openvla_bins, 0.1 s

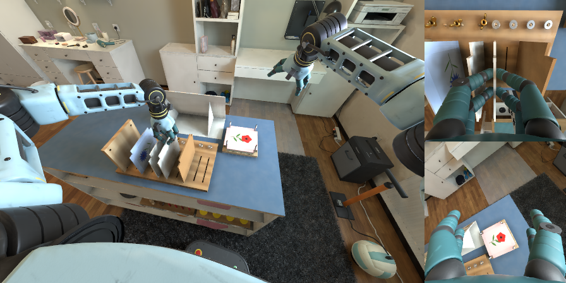R 292 -242 555, 14 5 99, 76 64 -14, 112, tips 19 -66 131, 19 66 131, -19 66 131, -19 -66 131. L -189 -11 613, 0 64 76, 98 16 -13, 0, tips 19 6 130, 19 -8 131, -19 -7 131, -19 6 130. Base. Head 17 50. Camera 1424, 0 -64 -76

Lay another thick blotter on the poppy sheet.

128 128 128 128 128 128 255 128 128 128 128 128 128 128 128 128 128 128 128 128 126 125 128 128 128 1 128 128 128 128 128 128 128 128 128 128 128 128 128 128 128 128 128
